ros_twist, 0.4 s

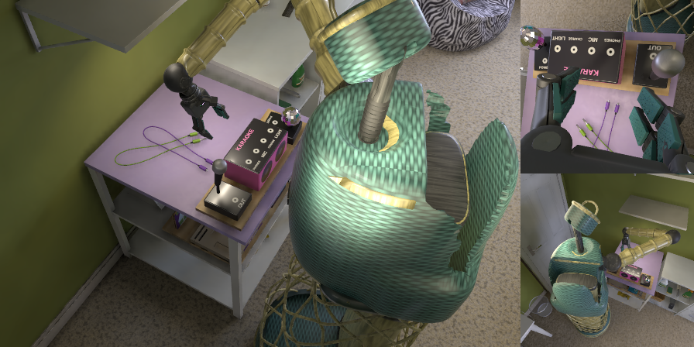R 491 -371 306, -39 -12 -91, 44 85 -30, 78. Base. Camera 170 717 1496, 9 -61 -79, -99 -17 2

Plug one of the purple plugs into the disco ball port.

twist: {linear: {x: 0.058, y: -0.146, z: -0.212}, angular: {x: 0.50, y: 0.46, z: -0.13}}
gripper: {position: 0.078}
cmd_vel: {linear: {x: 0.000, y: 0.000}, angular: {z: 0.000}}
